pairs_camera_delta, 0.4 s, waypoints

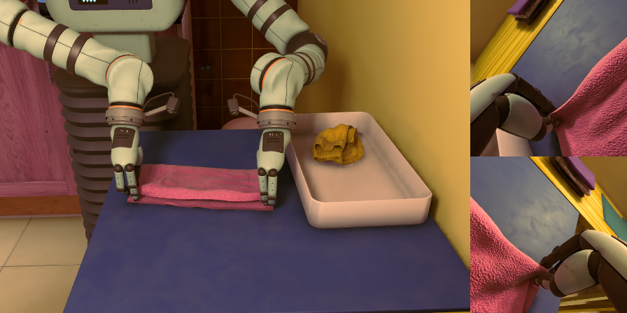R -178 62 834, 1 87 50, -7 50 -86, 0, tips 13 33 104, 19 45 106, 4 33 99. L 55 68 820, 2 86 50, 7 -50 86, 0, tips 10 -37 102, 15 -49 105, 4 -47 105. Base. Camera 1271, -1 -88 -48

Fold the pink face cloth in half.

R: position x=+0 y=+0 z=+0 grip=+48 thumb thumb_x=-1 thumb_y=-22 thumb_z=+1 index index_x=-1 index_y=+26 index_z=-3 middle middle_x=+0 middle_y=+41 middle_z=+6 | L: position x=+0 y=+0 z=+0 grip=+42 thumb thumb_x=+2 thumb_y=+24 thumb_z=+3 index index_x=+2 index_y=-17 index_z=+1 middle middle_x=-1 middle_y=-18 middle_z=+0 | base forward=+0 left=+0 turn_left=+0.0
